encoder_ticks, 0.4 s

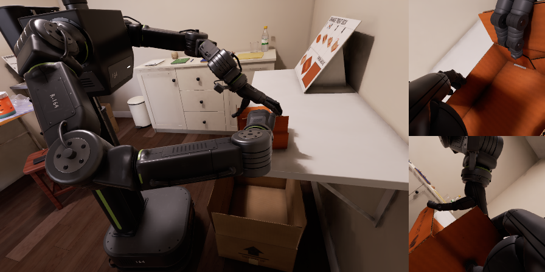R joints 33 46 -31 74 131 -64 -93, 553 -217 885, 28 61 -74, 13 74 66, 13, tips 12 32 100, 20 61 105, 5 55 105, -7 34 48, -18 34 44. L joints 76 5 -92 80 41 -66 68, 561 -111 864, 3 -1 -100, -95 31 -3, 81, tips 13 31 89, 18 -110 89, 5 -112 90, -11 -111 87, -26 -105 70. Torso joints 691. Base. Camera 462 -683 1169, -11 85 -52, 99 5 -13
2422,2571,1692,2893,3536,1321,993,13,12,32,100,20,61,105,5,55,105,-7,34,48,-18,34,44,2910,2103,999,2954,2514,1302,2816,81,13,31,89,18,-110,89,5,-112,90,-11,-111,87,-26,-105,70,691,0,0,2048

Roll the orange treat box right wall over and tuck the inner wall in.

2423,2615,1651,3061,3480,1476,1126,40,13,12,104,20,69,105,5,65,105,-8,34,51,-18,34,45,2909,2099,998,2945,2532,1307,2799,81,14,30,89,18,-110,89,11,-96,98,-11,-111,87,-26,-105,70,690,0,0,2048
